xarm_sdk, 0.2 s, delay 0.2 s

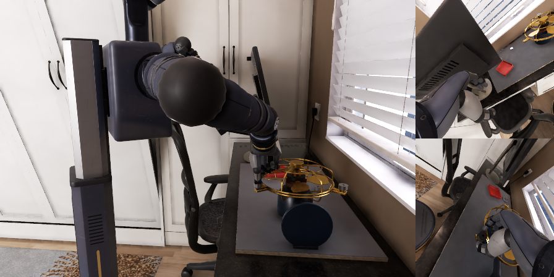R 334 -285 144, 0 0 -100, 64 77 0, 18, tips 15 23 124, 15 70 125, 6 43 74, -10 40 66, -22 39 60. L 422 239 360, -1 1 -100, -87 50 1, 56, tips 15 -11 124, 23 -83 125, 7 -82 125, -10 -40 66, -21 -39 60. Base. Camera -117 -932 454, 41 89 -23, 91 -42 -2
right.set_servo_cartesian([333.9, -285.2, 143.7, 179.8, 0.1, 140.2])
right.set_gripper_position(160)
right.move_thumb(15.1, 23.5, 124.1)
right.move_index(15.4, 70.0, 125.1)
right.move_middle(6.2, 43.2, 73.9)
right.move_ring(-10.2, 40.1, 66.2)
right.move_little(-21.6, 38.7, 59.5)
left.set_servo_cartesian([421.7, 239.1, 360.1, 179.4, 0.3, -119.9])
left.set_gripper_position(496)
left.move_thumb(15.3, -11.4, 124.3)
left.move_index(23.4, -82.5, 125.4)
left.move_middle(6.8, -82.4, 125.1)
left.move_ring(-9.7, -40.2, 66.1)
left.move_little(-21.2, -39.2, 59.7)
base.move(0.0, 0.0, 0.0)

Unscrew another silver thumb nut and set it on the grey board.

right.set_servo_cartesian([332.6, -286.0, 143.9, 179.8, 0.1, 140.9])
right.set_gripper_position(94)
right.move_thumb(15.2, 29.0, 124.1)
right.move_index(15.4, 64.7, 125.1)
right.move_middle(6.1, 43.3, 74.2)
right.move_ring(-10.2, 40.1, 66.3)
right.move_little(-21.2, 38.5, 59.5)
left.set_servo_cartesian([421.4, 239.2, 359.9, 179.4, 0.3, -119.9])
left.set_gripper_position(499)
left.move_thumb(15.5, -11.8, 124.3)
left.move_index(23.4, -82.7, 125.4)
left.move_middle(6.8, -82.6, 125.1)
left.move_ring(-9.7, -40.2, 66.7)
left.move_little(-20.6, -38.8, 59.9)
